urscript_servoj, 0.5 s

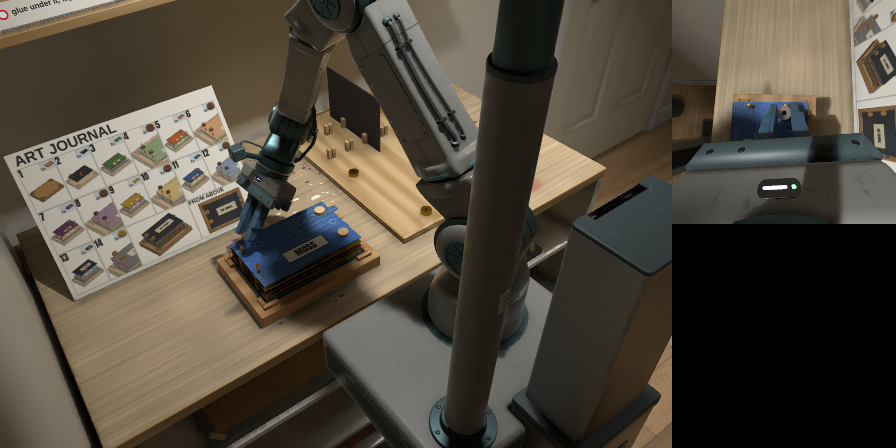R joints -20 30 -11 124 65 48 39, 450 204 123, -7 59 -80, 99 11 -1, 18. Torso joints 555. Base. Camera -355 493 863, 64 -39 -66, -56 -83 -5
servoj([-0.3456, 0.5215, -0.1997, 2.1573, 1.1383, 0.8313, 0.6862])
rq_move(214)
set_torso([0.555])
set_base([0.000, 0.000, 0.0000])

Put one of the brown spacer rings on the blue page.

servoj([-0.3549, 0.5583, -0.1732, 2.1514, 1.1841, 0.7979, 0.6610])
rq_move(255)
set_base([0.000, 0.000, 0.0002])
